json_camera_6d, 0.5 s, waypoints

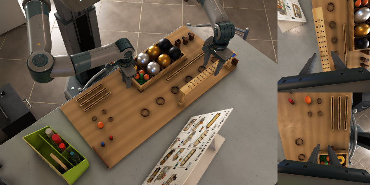R -60 -49 1412, 0 53 85, -48 -74 46, 34. L 355 -119 1387, 0 52 85, -64 -65 40, 62. Base. Camera 2181, 0 -53 -85
{"right": {"position": [-0.060, -0.049, 1.412], "rotation": [-0.875, 0.415, -0.252, -0.485, -0.743, 0.461], "gripper": 0.034}, "left": {"position": [0.355, -0.119, 1.387], "rotation": [-0.766, 0.548, -0.336, -0.643, -0.652, 0.402], "gripper": 0.062}, "base": [0.000, 0.000, 0.000]}

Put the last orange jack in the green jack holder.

{"right": {"position": [-0.168, 0.103, 1.342], "rotation": [-0.658, 0.642, -0.394, -0.753, -0.560, 0.345], "gripper": 0.044}, "left": {"position": [0.354, -0.119, 1.387], "rotation": [-0.766, 0.548, -0.335, -0.643, -0.652, 0.402], "gripper": 0.062}, "base": [0.000, 0.000, 0.000]}
